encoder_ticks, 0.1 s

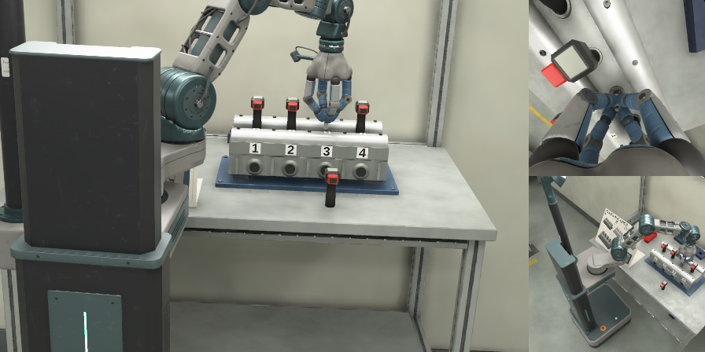R joints 27 16 30 77 0 72 29, 541 -375 163, 0 0 -100, 32 -95 0, 3, tips 0 -11 156, 11 0 157, 0 11 156, -11 0 157. Torso joints 579. Base. Camera -1333 -370 660, 94 7 -33, 9 -100 4
2350,2226,2395,2929,2045,2867,2381,3,0,-11,156,11,0,157,0,11,156,-11,0,157,579,0,0,2048

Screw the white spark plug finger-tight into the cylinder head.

2312,2277,2402,2915,2048,2873,2685,0,0,16,136,-31,0,120,0,-29,121,30,0,121,579,0,0,2048
